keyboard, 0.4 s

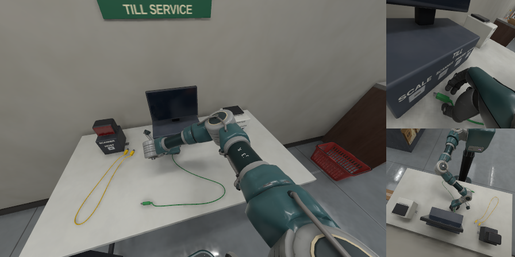R -129 619 481, -13 95 29, 82 -6 57, 26, tips 15 26 124, 24 67 125, 6 68 126, -10 40 66, -21 39 59. Base. Camera 647, 0 68 74, 100 0 0

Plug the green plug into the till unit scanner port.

> a3 f13 w4
